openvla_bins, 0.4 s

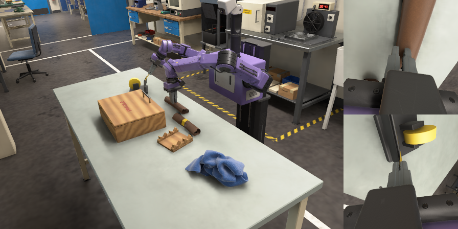R -147 -286 1866, -54 76 36, -83 -44 -33, 1. L 11 -82 1631, 7 87 48, 86 -30 41, 9. Base. Camera 1644, -8 -87 -48

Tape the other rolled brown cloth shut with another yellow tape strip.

128 128 128 128 128 128 0 127 128 127 128 128 128 25 128 128 128
